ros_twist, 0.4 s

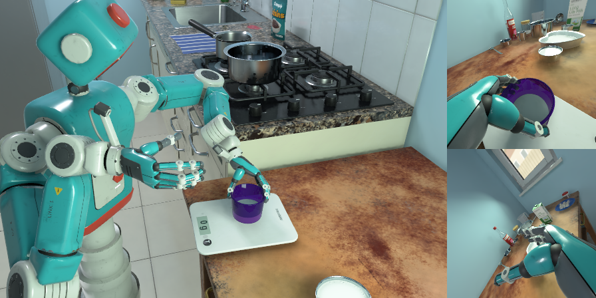R 358 -90 329, 55 83 7, 83 -54 -13, 63, tips 10 -8 81, 14 69 82, 3 70 83, -8 70 80, -19 69 68. L 344 139 87, 23 -60 -77, -93 -36 1, 63, tips 11 8 81, 14 -71 80, 3 -69 82, -8 -67 80, -19 -66 69. Camera 636 -474 616, -43 74 -51, 87 49 -1

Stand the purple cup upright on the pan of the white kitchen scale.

right_twist: {linear: {x: 0.000, y: 0.000, z: 0.000}, angular: {x: 0.00, y: 0.00, z: 0.00}}
right_gripper: {position: 0.063}
right_thumb: {thumb_x: 0.000, thumb_y: 0.000, thumb_z: 0.000}
right_index: {index_x: 0.000, index_y: 0.000, index_z: 0.000}
right_middle: {middle_x: 0.000, middle_y: 0.000, middle_z: 0.000}
right_ring: {ring_x: 0.000, ring_y: 0.000, ring_z: 0.000}
right_little: {little_x: 0.000, little_y: 0.000, little_z: 0.000}
left_twist: {linear: {x: 0.001, y: 0.000, z: -0.022}, angular: {x: 0.00, y: 0.00, z: 0.00}}
left_gripper: {position: 0.054}
left_thumb: {thumb_x: 0.000, thumb_y: 0.000, thumb_z: 0.000}
left_index: {index_x: 0.000, index_y: 0.000, index_z: 0.000}
left_middle: {middle_x: 0.000, middle_y: 0.000, middle_z: 0.000}
left_ring: {ring_x: 0.000, ring_y: 0.000, ring_z: 0.000}
left_little: {little_x: 0.000, little_y: 0.000, little_z: 0.000}
